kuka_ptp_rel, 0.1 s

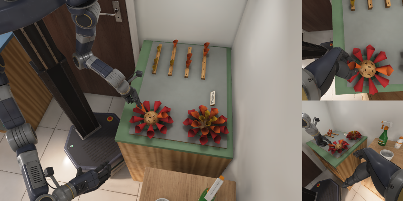R joints 17 44 -11 45 65 -104 -47, 500 -124 174, -55 42 -72, 52 85 10, 96, tips 15 -12 123, 21 106 124, 4 106 125, -13 107 122, -28 104 102. L joints 47 -17 -49 113 -28 -95 155, 354 230 97, 65 1 -76, 69 -44 58, 7, tips 15 -31 124, 15 -62 125, 7 -45 63, -10 -43 56, -22 -42 50. Torso joints 698. Base. Camera 899 -103 1066, -45 34 -83, 65 76 -5

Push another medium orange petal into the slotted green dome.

L: PTP_REL {A1 0.05, A2 0.11, A3 -0.02, A4 -0.26, A5 0.09, A6 0.15, A7 0.09}
L: GRIP(0.0)
